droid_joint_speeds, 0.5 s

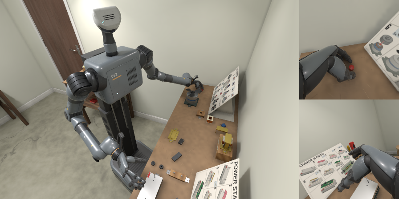R joints -38 14 2 121 -142 6 -137, 463 -241 211, 77 50 -39, 61 -76 22, 96, tips 17 -13 122, 29 106 123, 6 107 125, -18 107 121. L joints -21 30 32 67 23 -26 83, 258 775 13, 65 3 -76, 22 -96 15, 18, tips 17 -22 124, 26 -70 125, 6 -44 75, -13 -40 67. Torso joints 779. Base. Camera 746 -434 897, -56 55 -62, 74 67 -7

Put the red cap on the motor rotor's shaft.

[0.00, 0.00, 0.00, 0.00, 0.00, 0.00, 0.00, 0.00, 0.000, 0.000, 0.000, 0.000, 0.000, 0.000, 0.000, 0.000, 0.000, 0.000, 0.000, 0.000, 0.00, 0.00, 0.00, 0.00, 0.00, 0.00, 0.00, 1.00, 0.002, -0.037, -0.008, -0.003, 0.039, -0.010, 0.000, -0.001, -0.006, 0.000, 0.000, -0.007, 0.000, 0.000, 0.000, 0.000]
